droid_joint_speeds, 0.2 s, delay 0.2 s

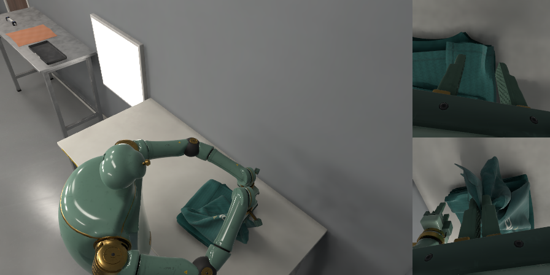R joints 78 6 -54 77 104 -128 -29, 554 1 310, 20 18 -96, -71 -65 -27, 5. L joints 81 25 -91 58 91 -86 -83, 639 249 135, 25 17 -96, 56 -83 0, 44. Torso joints 385. Base. Camera 268 -759 1496, 9 73 -68, 100 -7 5

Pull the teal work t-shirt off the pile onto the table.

[0.00, 0.00, 0.00, 0.00, 0.00, 0.00, 0.00, 0.98, -0.14, -0.09, 0.00, -0.19, -0.12, 0.18, -0.10, 0.60, 0.000, 0.000, 0.000, 0.00]
